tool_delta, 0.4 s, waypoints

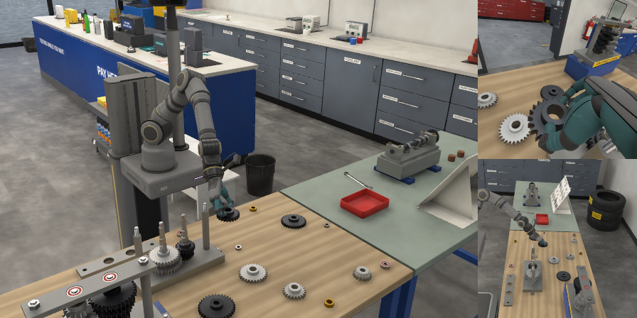R -31 729 1207, 49 85 -19, -38 1 -92, 20, tips 14 17 91, 14 60 92, 6 38 53. Base. Camera 1733, 0 41 91, 100 0 0

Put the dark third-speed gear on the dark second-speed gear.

R503587460491500514485t501512496i502488495m500500501 B500500500
